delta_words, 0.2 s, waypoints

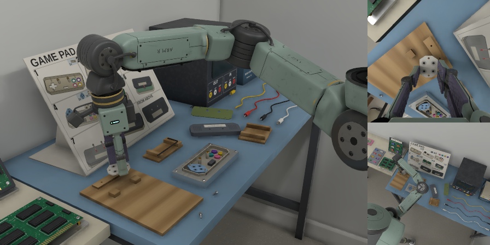R -138 424 739, 8 99 9, -33 -6 94, 37. Base. Camera 487, 0 41 91, 100 0 0

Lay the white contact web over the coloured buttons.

R right 51 down 1 away 26 tipnear 1 cw 12 tipleft 1 close 5 B500500500
